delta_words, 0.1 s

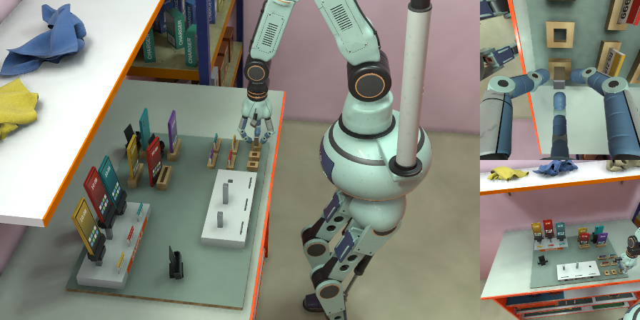R 50 1179 1551, 0 100 0, -80 0 60, 31, tips 0 -24 147, 20 12 147, -21 11 146. Base. Camera 1231, 0 63 77, 100 0 0

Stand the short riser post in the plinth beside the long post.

R right 0 close 5t500505500i495497500m503498500
